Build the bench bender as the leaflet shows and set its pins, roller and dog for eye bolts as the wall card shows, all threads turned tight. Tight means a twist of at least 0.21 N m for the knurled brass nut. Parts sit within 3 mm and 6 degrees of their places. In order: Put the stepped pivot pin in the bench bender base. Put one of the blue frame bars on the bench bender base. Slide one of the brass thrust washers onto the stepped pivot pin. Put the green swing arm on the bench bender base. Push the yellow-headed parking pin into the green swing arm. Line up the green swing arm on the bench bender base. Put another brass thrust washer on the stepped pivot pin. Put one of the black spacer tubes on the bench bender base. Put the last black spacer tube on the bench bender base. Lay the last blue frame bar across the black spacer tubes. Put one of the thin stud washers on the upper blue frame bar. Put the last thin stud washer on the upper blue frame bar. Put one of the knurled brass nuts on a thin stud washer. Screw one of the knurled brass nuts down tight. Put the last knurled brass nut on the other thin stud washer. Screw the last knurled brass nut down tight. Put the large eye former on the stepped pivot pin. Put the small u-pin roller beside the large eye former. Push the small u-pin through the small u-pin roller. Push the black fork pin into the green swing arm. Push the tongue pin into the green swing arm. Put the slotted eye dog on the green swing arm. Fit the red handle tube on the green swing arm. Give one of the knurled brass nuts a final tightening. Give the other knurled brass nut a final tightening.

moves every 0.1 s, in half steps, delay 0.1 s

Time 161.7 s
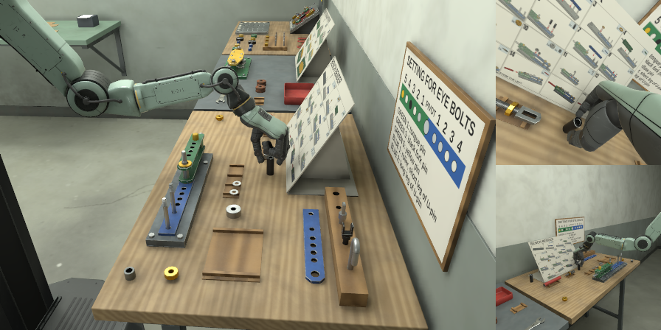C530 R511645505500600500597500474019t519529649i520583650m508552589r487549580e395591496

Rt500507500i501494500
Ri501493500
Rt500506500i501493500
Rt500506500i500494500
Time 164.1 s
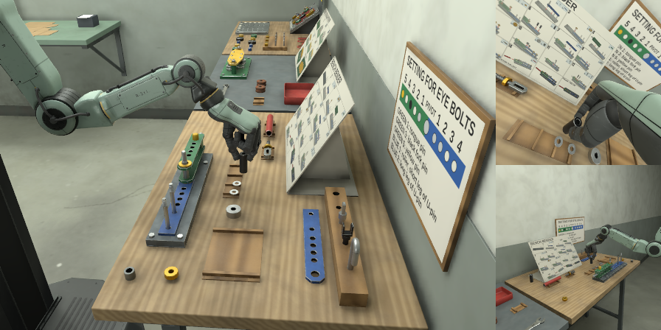C530 R490631486501600500598499480007t519538649i521574650m508554576r487551568e378600488

R427466435499494503500
R427466435501492502500
R427464433501492502500
R428464432499494503500
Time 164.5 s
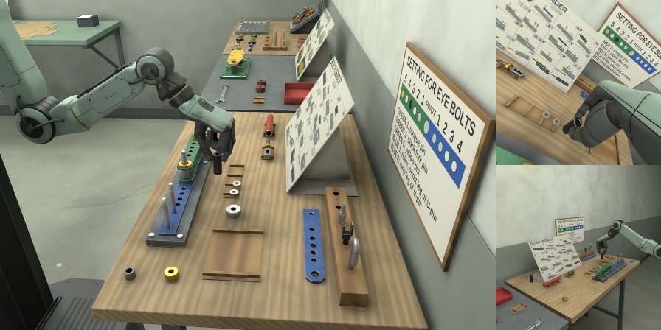C530 R473623472501600500599499485007t519538649i521574650m508554576r487551568e367603484

R429466434499494503500
R430468438501494502500
R435468441501496502500
R444474448499496503500
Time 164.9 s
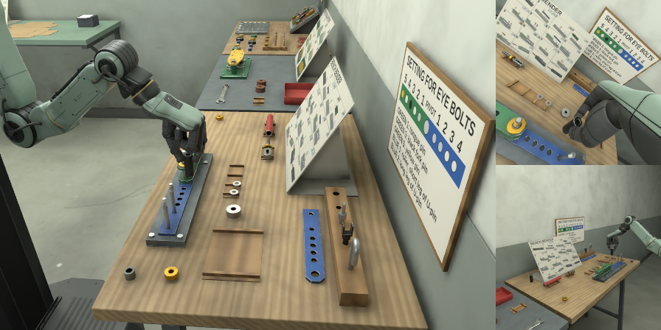C530 R458616458501600500599499490007t519538649i521574650m508554576r487551568e359605482

R455482457499496503500
R473500475
R491514490
R499512498
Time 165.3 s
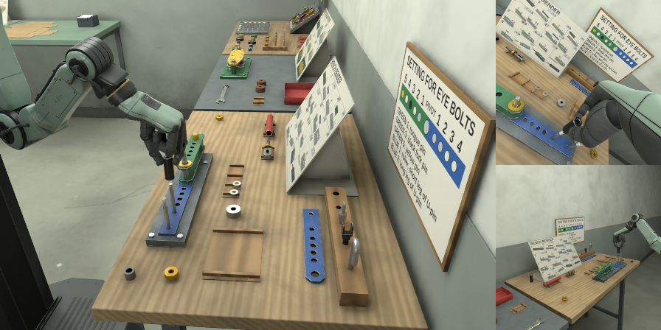C530 R449614450500600500600500492007t519538649i521574650m508554576r487551568e355605480

hold
hold
hold
hold
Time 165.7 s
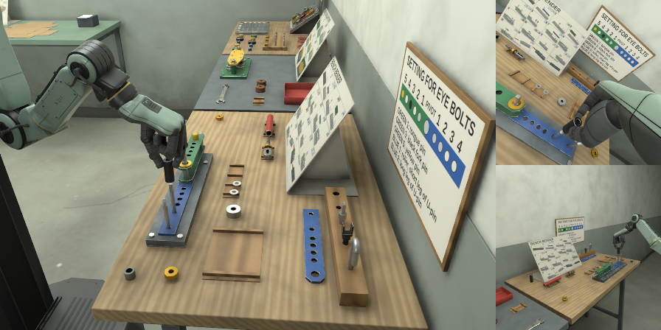C530 R449615450500600499600500492007t519538649i521574650m508554576r487551568e355605481

R497504499501500497500
R497508499503500495500
R497510499501500496500
R500510500
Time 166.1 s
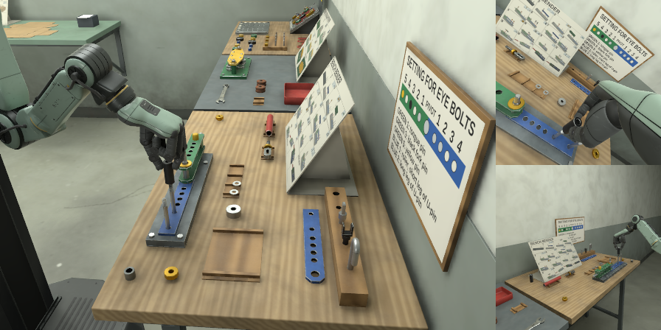C530 R449616450502600500600498492007t519538649i521574650m508554576r487551568e353606481

R500510500
R500508500
R500506500
R501506502
